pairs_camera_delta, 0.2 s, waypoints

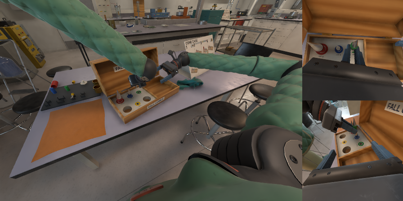R 38 -150 630, -83 55 -6, -45 -61 65, 110. L -89 -102 609, -33 12 94, 88 -33 35, 13. Base. Head -29 43. Camera 463, 0 -73 -68

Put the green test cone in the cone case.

R: position x=+0 y=+0 z=-1 rotation rx=+0.2 ry=+0.7 rz=+0.0 | L: position x=+6 y=+23 z=+49 rotation rx=+1.6 ry=-0.7 rz=+0.6 grip=-12 | base forward=+0 left=+0 turn_left=+0.0
